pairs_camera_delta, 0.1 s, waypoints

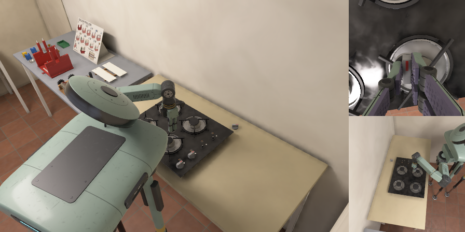R -15 57 1464, 6 74 67, 50 56 -66, 11. Base. Camera 1972, -8 -74 -66

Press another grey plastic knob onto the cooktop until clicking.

position x=+71 y=+18 z=-29 rotation rx=-0.4 ry=-4.1 rz=-4.6 grip=-11 | base forward=+0 left=+0 turn_left=-0.1
